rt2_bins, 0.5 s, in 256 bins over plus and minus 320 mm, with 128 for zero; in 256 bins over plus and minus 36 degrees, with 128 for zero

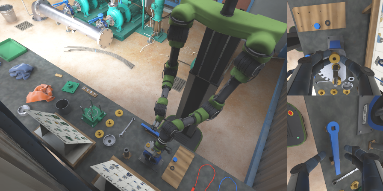R 386 -108 888, 40 2 -92, 92 3 40, 45, tips 0 -32 146, 12 31 146, -12 31 146. L 592 41 1027, -2 2 -100, 99 -13 -2, 19, tips 0 19 144, 12 -18 146, -12 -16 146. Base. Camera 1039 209 2207, -51 -35 -79, -61 79 3

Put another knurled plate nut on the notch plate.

0 128 128 128 128 128 128 162 128 128 128 128 128 128 128 128 128 125 128 128 126 128 136 102 128 140 128 128 116 128 128 115 128 128 128 128
